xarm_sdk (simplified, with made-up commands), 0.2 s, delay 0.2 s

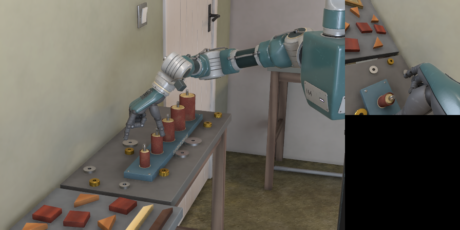R 577 -139 121, 1 1 -100, 100 3 1, 67, tips 15 -10 124, 15 101 125, 6 43 74, -10 40 66, -21 39 59. Base. Camera 896 1414 752, -24 -91 -34, -97 25 0
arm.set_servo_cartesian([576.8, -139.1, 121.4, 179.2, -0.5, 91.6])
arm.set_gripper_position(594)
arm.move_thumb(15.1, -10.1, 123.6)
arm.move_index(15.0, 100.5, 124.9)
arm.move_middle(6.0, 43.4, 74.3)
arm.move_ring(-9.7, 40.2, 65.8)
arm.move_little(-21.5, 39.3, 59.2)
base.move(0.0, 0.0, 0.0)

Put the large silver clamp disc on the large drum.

arm.set_servo_cartesian([576.6, -215.4, 131.0, 179.4, -0.3, 91.6])
arm.set_gripper_position(373)
arm.move_thumb(15.2, 8.6, 116.3)
arm.move_index(15.1, 84.5, 116.9)
arm.move_middle(6.0, 43.3, 74.1)
arm.move_ring(-9.7, 40.2, 65.9)
arm.move_little(-21.3, 39.5, 59.3)
base.move(0.1, 0.1, 0.0)
